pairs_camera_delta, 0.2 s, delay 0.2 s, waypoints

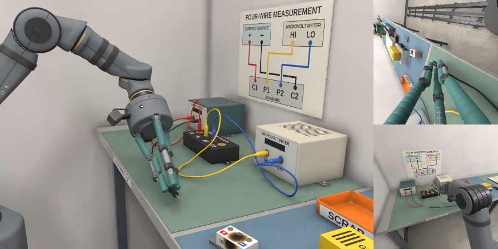R -33 120 688, 32 81 -49, -92 39 4, 14. Base. Camera 333, 0 -97 -24

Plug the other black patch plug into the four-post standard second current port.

position x=+4 y=-15 z=+10 rotation rx=+4.1 ry=+1.8 rz=+0.4 grip=-14
